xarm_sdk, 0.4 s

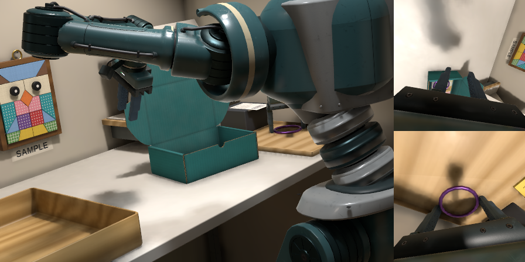R 635 -316 798, 20 -9 -98, 40 92 0, 91. L 447 272 993, 43 7 -90, 89 15 44, 40. Base. Camera -955 792 1273, 87 -43 -23, -47 -88 -12
right.set_servo_cartesian([635.4, -315.8, 797.9, 180.0, 12.8, 156.3])
right.set_gripper_position(700)
left.set_servo_cartesian([447.3, 271.9, 993.4, 154.0, 0.1, 99.4])
left.set_gripper_position(310)
base.move(0.0, 0.0, 0.0)

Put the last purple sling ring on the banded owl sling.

right.set_servo_cartesian([606.0, -281.8, 842.7, 180.0, 12.8, 155.8])
right.set_gripper_position(624)
left.set_servo_cartesian([447.5, 271.8, 993.1, 154.0, 0.1, 99.4])
